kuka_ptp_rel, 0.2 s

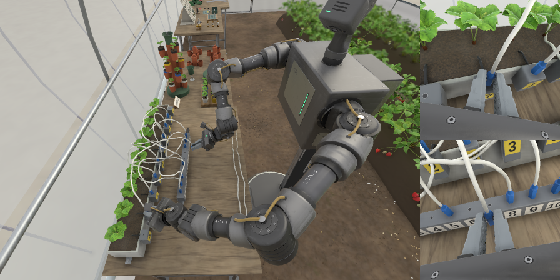R joints 88 -10 -131 96 -75 -57 31, 574 -35 87, 82 -2 -58, -3 -100 0, 12. L joints 81 44 -115 74 -4 -3 -85, 745 324 123, 73 -36 -58, -44 -90 -1, 12. Torso joints 779. Base. Camera 474 626 884, 1 -66 -75, -100 3 -4

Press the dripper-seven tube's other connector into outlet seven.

R: PTP_REL {A1 0.02, A2 -0.07, A3 0.12, A4 0.58, A5 -1.12, A6 -0.26, A7 1.23}
R: GRIP(0.0)
L: PTP_REL {A1 1.11, A2 1.60, A3 0.71, A4 3.06, A5 0.59, A6 -1.51, A7 -0.30}
L: GRIP(0.1)
